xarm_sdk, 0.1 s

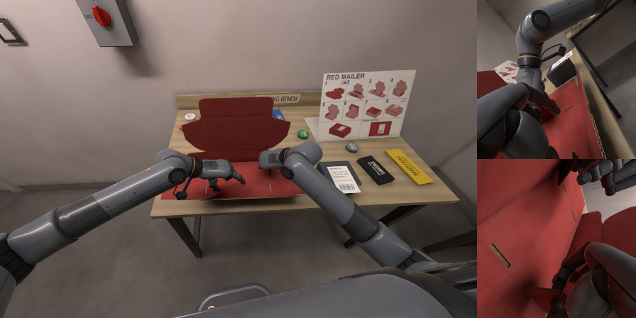R 554 -211 40, 54 -21 -81, 26 96 -8, 0, tips 18 32 106, 24 47 106, 6 45 63, -14 43 57. L 465 -41 78, 4 -32 -95, -7 94 -32, 52, tips 17 -1 124, 28 -94 125, 6 -44 75, -13 -40 66. Base. Head -10 50. Camera 122 -13 619, 64 -11 -76, -17 -98 0
right.set_servo_cartesian([554.2, -211.2, 40.0, -174.3, 35.2, 168.4])
right.set_gripper_position(0)
right.move_thumb(18.4, 31.9, 105.8)
right.move_index(24.0, 47.0, 106.4)
right.move_middle(5.6, 44.8, 63.2)
right.move_ring(-13.6, 43.0, 56.7)
left.set_servo_cartesian([464.5, -41.3, 77.6, -161.4, 0.6, -175.3])
left.set_gripper_position(460)
left.move_thumb(16.6, -0.5, 123.8)
left.move_index(27.9, -94.1, 125.3)
left.move_middle(5.6, -43.8, 74.7)
left.move_ring(-13.1, -40.1, 66.4)
base.move(0.0, 0.0, 0.0)
head.move(-10.0, 49.9)

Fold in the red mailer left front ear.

right.set_servo_cartesian([555.7, -212.8, 27.9, -173.5, 34.5, 168.9])
right.move_thumb(20.8, 50.9, 96.3)
right.move_index(22.9, 28.9, 90.8)
right.move_middle(5.6, 44.8, 63.1)
right.move_ring(-13.4, 42.6, 56.6)
left.set_servo_cartesian([464.7, -35.7, 104.6, -160.9, 0.5, -174.5])
left.set_gripper_position(461)
left.move_thumb(16.9, -0.6, 124.3)
left.move_index(28.3, -94.2, 125.3)
left.move_middle(5.6, -43.8, 74.1)
head.move(-9.9, 49.9)
